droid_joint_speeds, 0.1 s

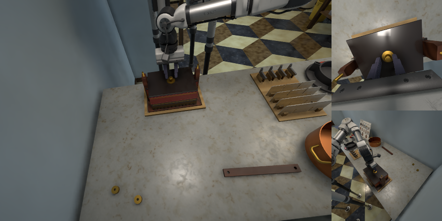R joints -26 106 88 143 85 80 -106, 462 -222 159, 10 -3 -99, -21 -98 1, 32. Torso joints 666. Base. Camera 952 -352 623, -56 9 -83, 29 95 -9

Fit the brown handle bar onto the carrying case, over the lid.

[-0.50, -0.09, -0.12, -0.42, -0.10, 0.09, 1.41, 0.71, -0.002, 0.000, 0.000, 0.00]
